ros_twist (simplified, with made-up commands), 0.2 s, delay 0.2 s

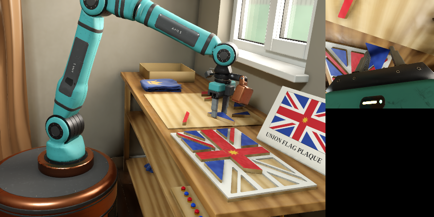R 438 -601 821, 0 0 -100, 99 13 0, 55. Camera -480 -1409 1202, 59 75 -30, 79 -61 5

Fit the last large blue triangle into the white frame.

twist: {linear: {x: -0.061, y: -0.227, z: -0.001}, angular: {x: -0.01, y: -0.02, z: 0.03}}
gripper: {position: 0.045}
